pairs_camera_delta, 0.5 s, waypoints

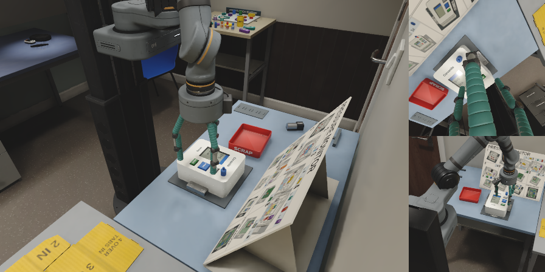R -5 56 734, 2 81 59, -53 51 -68, 101. Base. Camera 588, -1 -80 -60

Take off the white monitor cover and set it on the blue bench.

position x=+0 y=+24 z=+16 rotation rx=-0.1 ry=+0.0 rz=+0.0 | base forward=+0 left=+0 turn_left=+0.0
